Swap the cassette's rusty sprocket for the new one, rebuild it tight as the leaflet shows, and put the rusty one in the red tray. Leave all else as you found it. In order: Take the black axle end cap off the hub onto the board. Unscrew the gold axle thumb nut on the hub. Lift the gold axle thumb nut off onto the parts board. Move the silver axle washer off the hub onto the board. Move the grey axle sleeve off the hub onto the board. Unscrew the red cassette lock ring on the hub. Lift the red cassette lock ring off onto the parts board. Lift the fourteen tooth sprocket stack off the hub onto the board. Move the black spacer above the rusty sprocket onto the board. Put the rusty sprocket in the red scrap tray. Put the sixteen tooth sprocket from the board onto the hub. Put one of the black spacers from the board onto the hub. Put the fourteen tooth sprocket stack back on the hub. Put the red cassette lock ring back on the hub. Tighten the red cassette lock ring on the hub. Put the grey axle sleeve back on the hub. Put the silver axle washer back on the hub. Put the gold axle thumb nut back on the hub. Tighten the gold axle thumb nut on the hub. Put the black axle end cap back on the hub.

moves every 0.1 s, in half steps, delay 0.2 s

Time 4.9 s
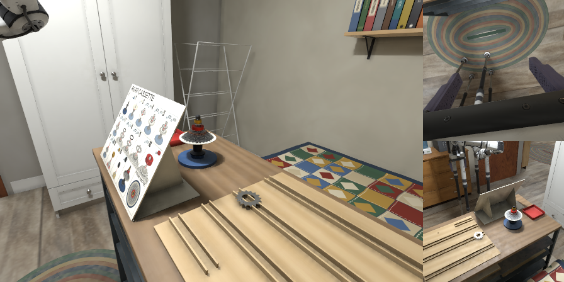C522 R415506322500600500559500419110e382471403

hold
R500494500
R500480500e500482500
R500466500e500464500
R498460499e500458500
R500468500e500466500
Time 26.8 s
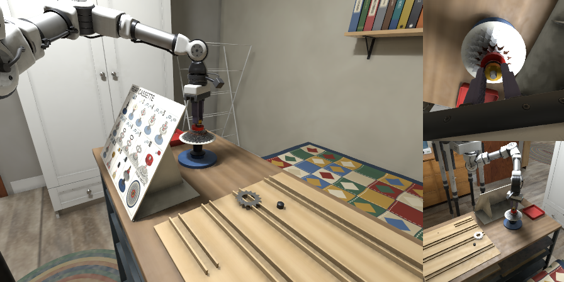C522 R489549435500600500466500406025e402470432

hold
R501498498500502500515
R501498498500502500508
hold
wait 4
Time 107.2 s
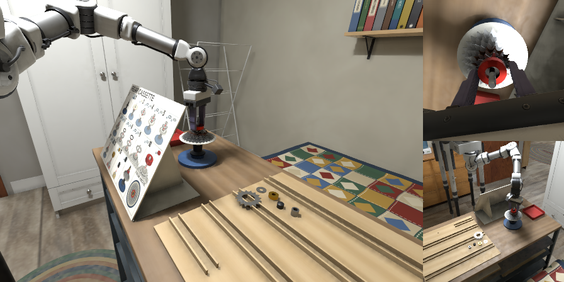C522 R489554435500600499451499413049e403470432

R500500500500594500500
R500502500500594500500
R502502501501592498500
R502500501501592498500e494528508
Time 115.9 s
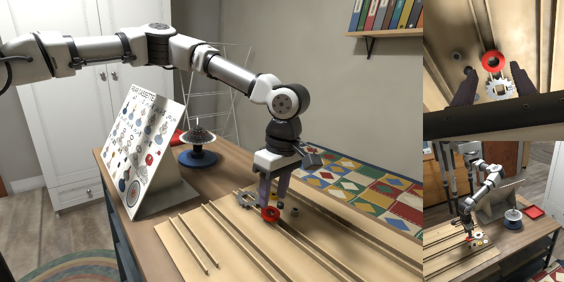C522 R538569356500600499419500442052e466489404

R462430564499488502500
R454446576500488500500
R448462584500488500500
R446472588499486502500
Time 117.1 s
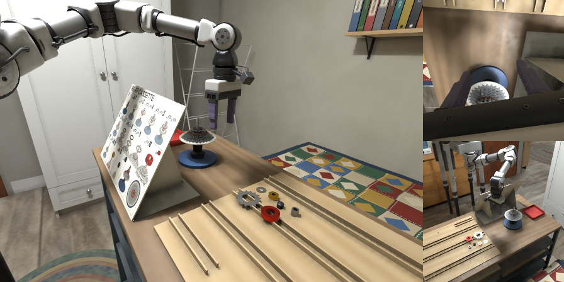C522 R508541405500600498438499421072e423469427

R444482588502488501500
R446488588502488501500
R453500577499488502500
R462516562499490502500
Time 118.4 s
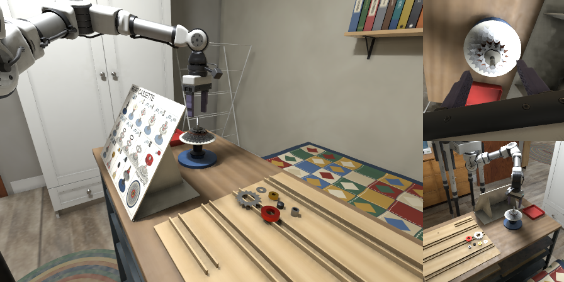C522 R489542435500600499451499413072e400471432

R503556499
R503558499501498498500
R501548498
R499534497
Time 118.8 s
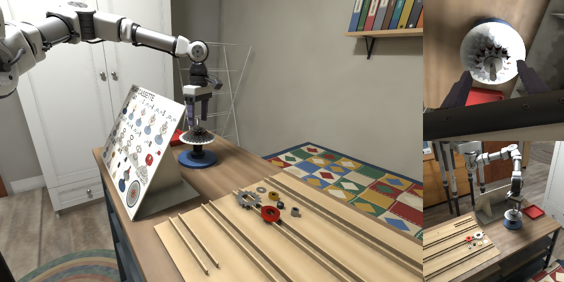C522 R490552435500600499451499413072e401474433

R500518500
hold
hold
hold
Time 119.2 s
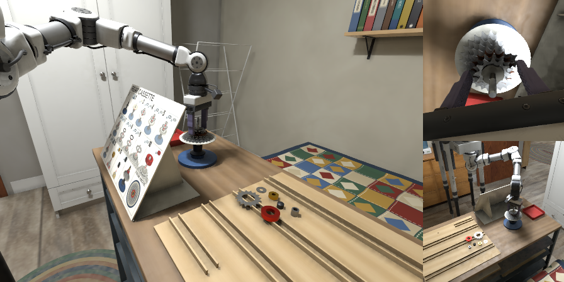C522 R490558435500600499452499412072e402478434

R500500500500500500460
R500500500500500500460
R500500500500500500460
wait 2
R498500499500500500460
R497500497500500500490
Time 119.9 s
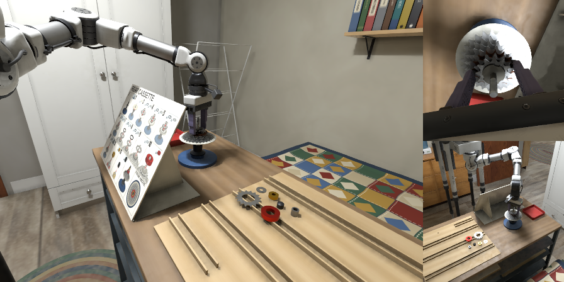C522 R490558435501600499452500412060e402478434

R499500497499500502490
R499500497497500501490
hold
hold
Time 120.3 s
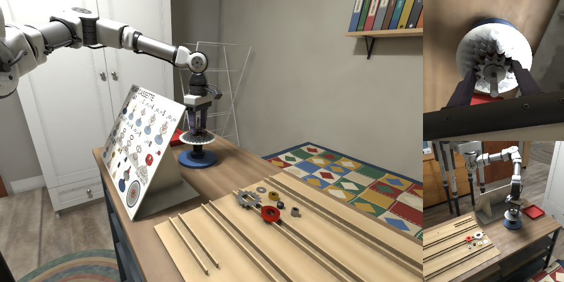C522 R490558435500600499452500412060e402477434

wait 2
R497494497
R497488497
hold
R498494495
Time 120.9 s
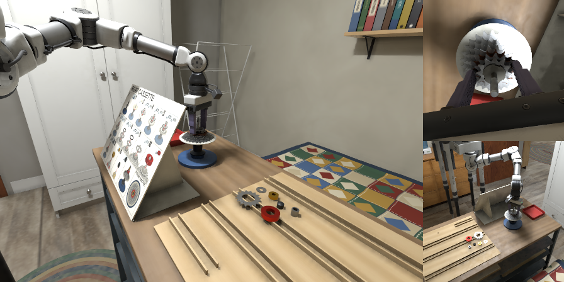C522 R490557435501600499452499412060e402477434

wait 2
R498496495
R498494495
hold
R498494495
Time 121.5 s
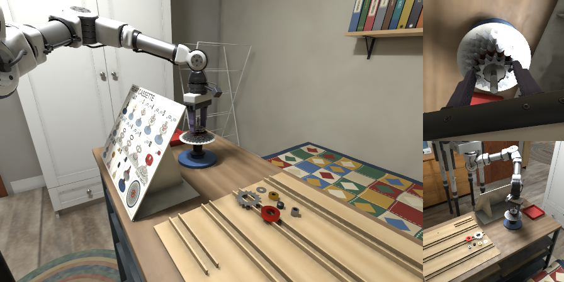C522 R490556435501600499452500412060e402477434

R498494495
R498494495
R498494495
R498492495
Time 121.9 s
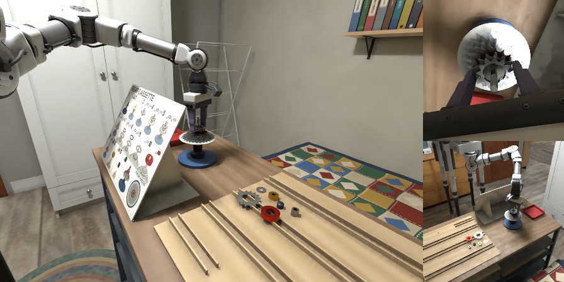C522 R490556435501600499452500412060e402476434

hold
R499496497
R500496500
R500496500
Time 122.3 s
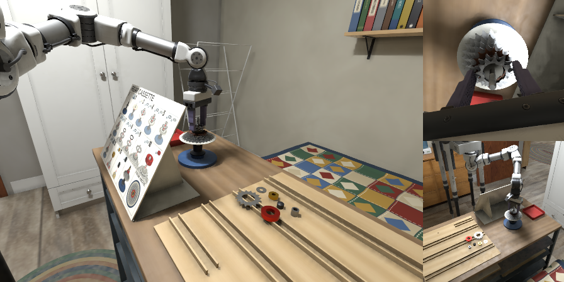C522 R490554435501600498452499412060e401476434

R500496500
R500496500
R500496500
R500494500
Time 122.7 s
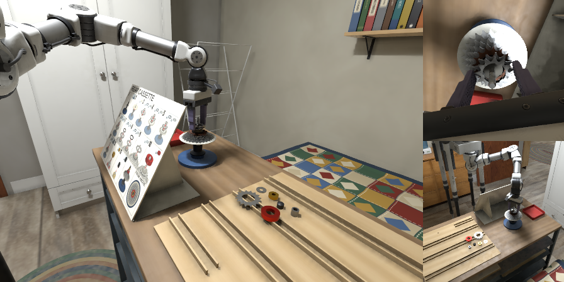C522 R490554435501600498452499412060e401476434

R500488500
R500478500
R502464501
R501454503
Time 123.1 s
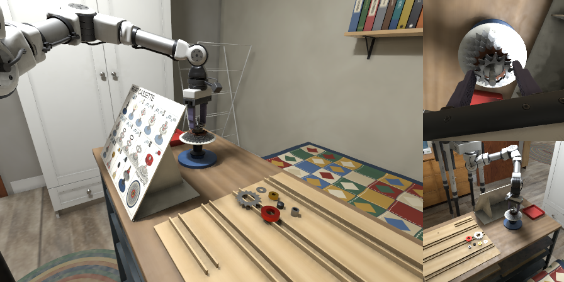C522 R490552435501600498452499412060e401475433

R499454502
R500464500
R502480501
R500494500
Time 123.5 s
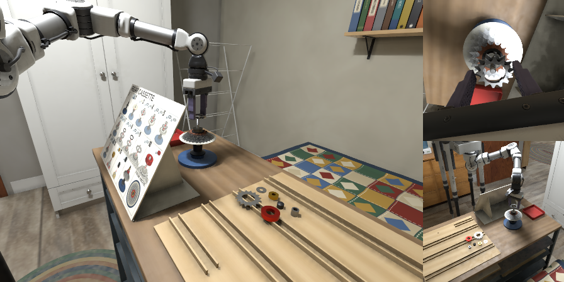C522 R490544435501600498452499412060e400471432

hold
hold
R509484485
R522470466
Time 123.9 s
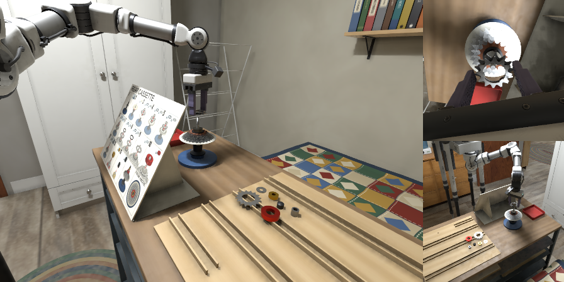C522 R490541435501600498452499412060e400470432

R539476439502506501500
R551492418500510500500e554496492
R558506408500512500500e565504493
R559514406500512500500e570508491
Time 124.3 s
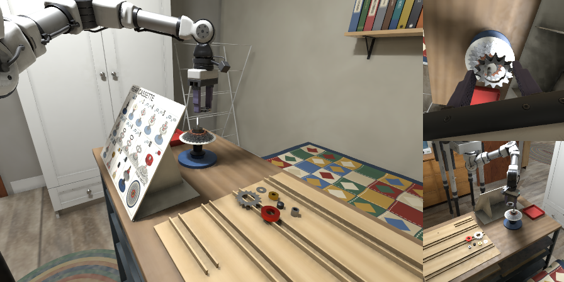C522 R496537425500600499449499414060e405467430

R559516406500512500500
R559516406501512498500
R559516406501512498500
R559516406498512499500
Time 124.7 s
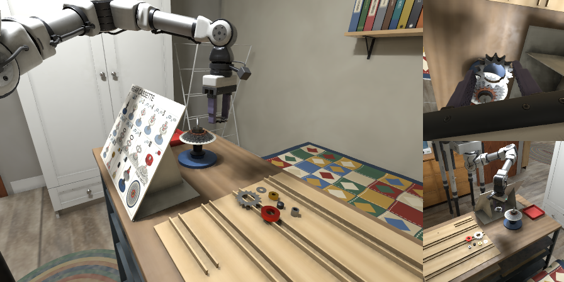C522 R508539405500600499442499419060e420468428

R559516406498512499500
R559516406500512500500
R557516405500512500500
R558516408501512498500
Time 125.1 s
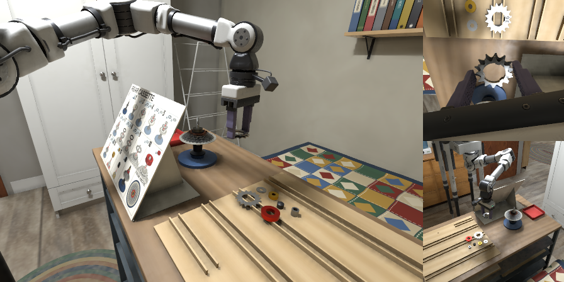C522 R521543385500600499435499424060e437470422

R558516408501512498500
R559516406501512498500
R558526408500512500500
R554536412498512499500
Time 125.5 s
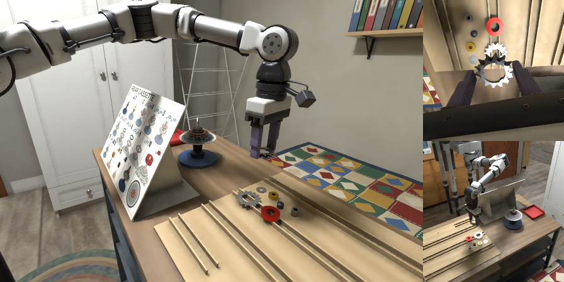C522 R534547364500600499428499430060e455473411

R547556423499512497500
R538574436501512498500
R528592454501512498500
R517600473500512500500
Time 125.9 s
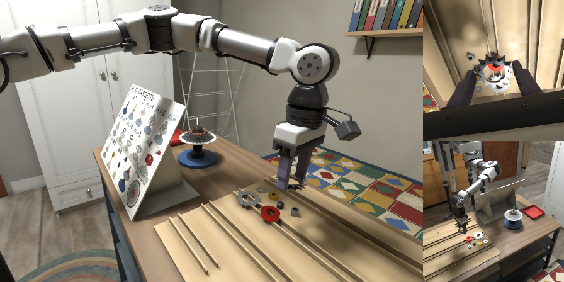C522 R545556346500600499422499437060e469480397

R508592488498508499500
R503574497499506497500
R501552498
R498534499
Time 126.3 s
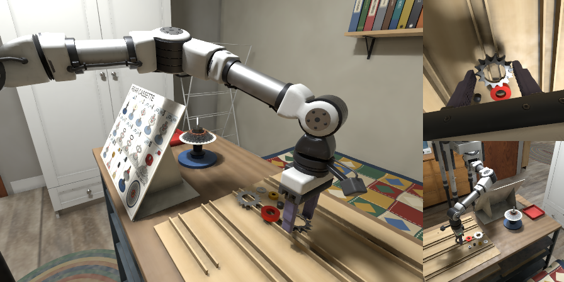C522 R549576341500600499418499443060e476492390

R500516500
hold
R500502500
hold
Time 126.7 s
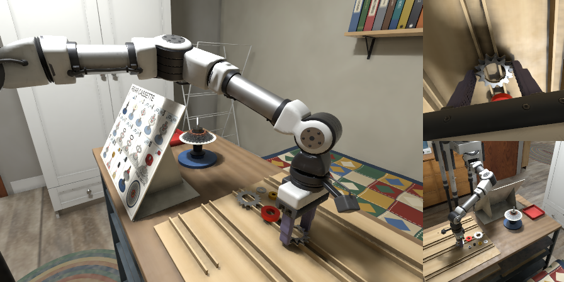C522 R549582341501600499417500444060e477497389

R500502500500500500514
R500502500500500500511
hold
hold
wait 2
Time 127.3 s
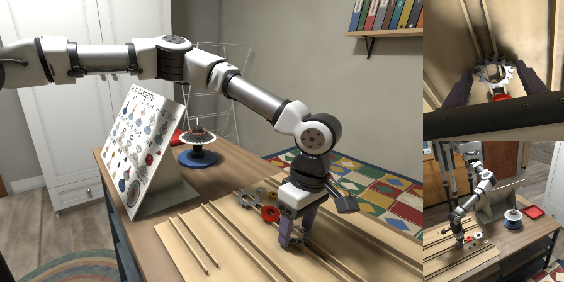C522 R549582341501600499417500444071e477497389

R499476502
R499448502e493480510
R501422503500498500500e491466509
R497408505500498500483
R490402517499498502500
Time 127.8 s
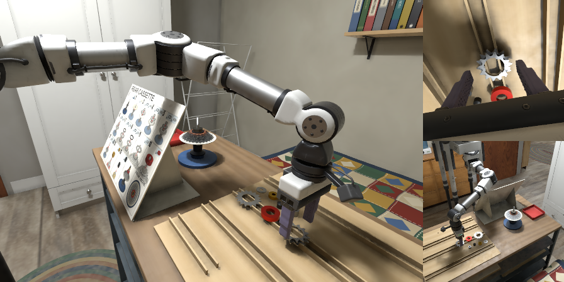C522 R548575341501600499417500444071e476494390

R480406533499498502500
R469422552500496500500
R458440567
R450458578
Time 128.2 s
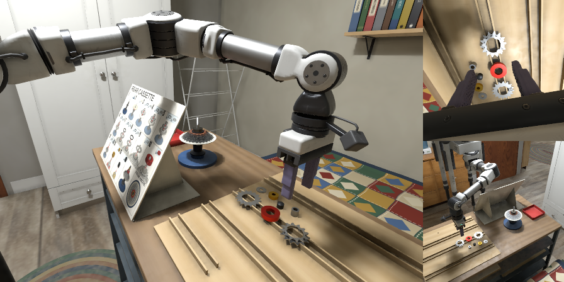C522 R545555346501600498418500442053e472483394

R448472584499498502500
R446480588499496502500
R445484589
R444484587502498501500
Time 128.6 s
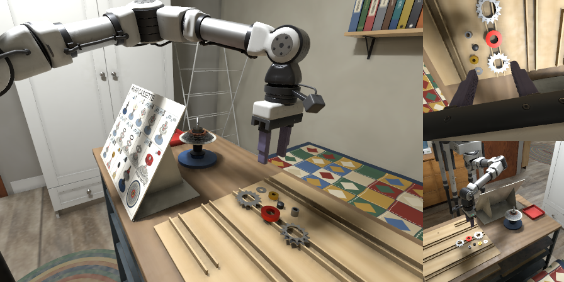C522 R535546363501600499420500441054e459475407

R444484587502496501500
R444484587e427492543
R445484589499498502500
R445486589499498502500
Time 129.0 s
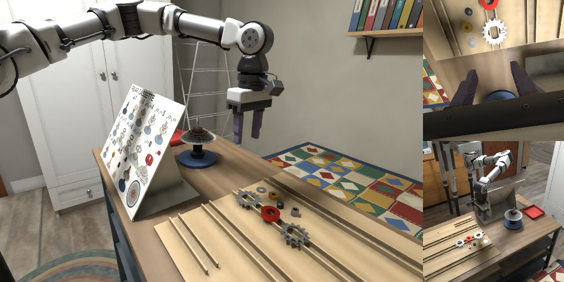C522 R523543382501600499421500439054e443471419

R446484588
R444484587500498500500
R444484587500496500500
R446486588e432504519
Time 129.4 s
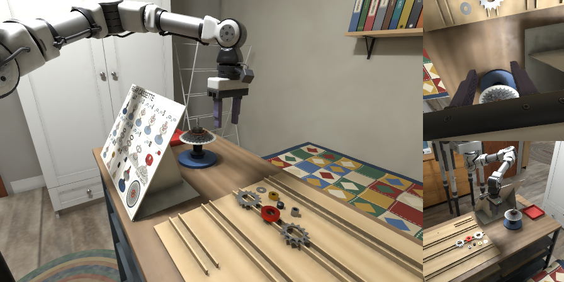C522 R511539401501600499422500438054e427470426

R446486588499498502500e434530524
R446490588499496502500e434532523
R447494586e439518513
R453506573502498501500
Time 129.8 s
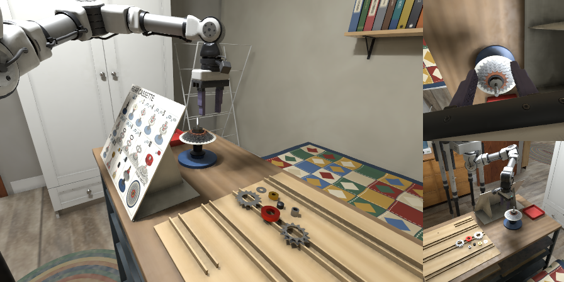C522 R499536420501600498423499436054e411472431

R464520558
R480528533
R493530510
R500520500
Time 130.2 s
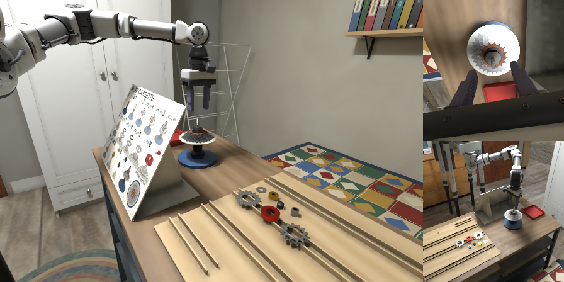C522 R490538435500600499424500435054e400475434

hold
R500500500
hold
R500504500
R500522500500498500500
